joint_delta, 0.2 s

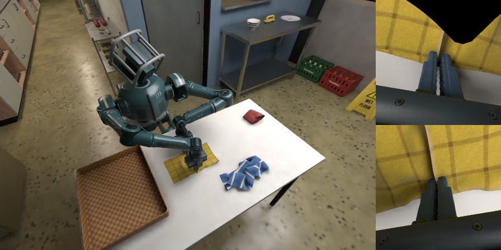R joints 103 -8 -116 63 -65 73 65, 496 80 813, 1 0 -100, 3 100 0, 2. L joints 95 34 -100 129 73 -83 94, 368 87 816, 26 -1 -97, -4 -100 -1, 6. Torso joints 264. Base. Camera 932 -181 1700, -61 32 -72, 49 87 -4

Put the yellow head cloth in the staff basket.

R501500501499502503499503 L502500503498509496496499 B500500500
